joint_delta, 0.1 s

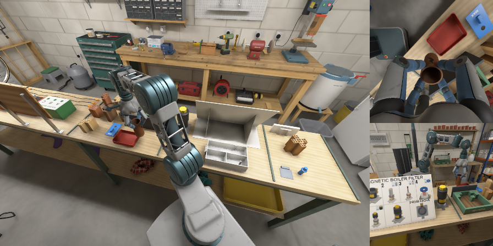R joints 8 -16 17 91 1 71 54, 616 34 171, 0 0 -100, 69 -73 0, 48, tips 0 -32 157, 33 0 157, 0 35 157, -34 0 157. Torso joints 588. Base. Camera 7 117 712, 59 -40 -71, -56 -83 0

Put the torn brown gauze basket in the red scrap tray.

R492491539445499516425485t500509497i487500495m500486495r516500494 B500500500
